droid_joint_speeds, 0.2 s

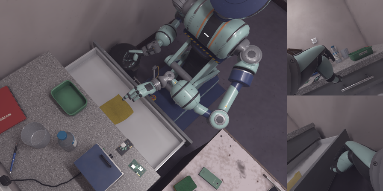R joints -35 12 -6 127 -50 -43 135, 389 -289 56, 85 23 -48, 26 -97 0, 9, tips 15 29 124, 15 63 125, 6 44 74, -10 40 66. L joints 67 24 -79 114 -10 -76 89, 607 -35 315, 69 -25 -68, -71 0 -71, 40, tips 15 -9 125, 15 -84 126, 6 -44 74, -10 -40 66. Torso joints 218. Camera 945 279 1438, -33 -22 -92, -73 67 10

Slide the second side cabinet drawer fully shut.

[0.20, 0.04, -0.05, -0.21, 0.01, -0.03, 0.06, 0.90, 0.000, 0.000, 0.000, 0.000, 0.000, 0.000, 0.000, 0.000, 0.000, 0.000, 0.000, 0.000, 0.00, -0.01, 0.00, -0.01, 0.00, 0.00, 0.00, 0.58, 0.000, 0.000, 0.000, 0.000, 0.000, 0.000, 0.000, 0.000, 0.000, 0.000, 0.000, 0.000, -0.001]
